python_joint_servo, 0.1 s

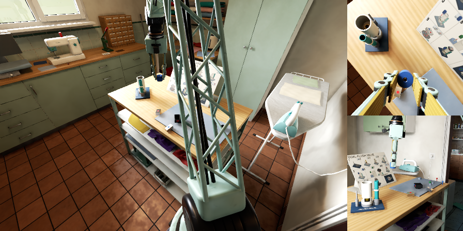R joints 34 32 87 -2 58 15, 722 -471 234, 4 -6 -100, -73 -68 1, 38. Torso joints 82. Camera 37 146 642, 52 -57 -64, -74 -67 0
arm.servo_j([0.586, 0.556, 1.515, -0.034, 1.007, 0.255])
arm.gripper.move(0.038)
torso.move(0.082)

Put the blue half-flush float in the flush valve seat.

arm.servo_j([0.560, 0.624, 1.385, -0.024, 1.050, 0.249])
arm.gripper.move(0.029)
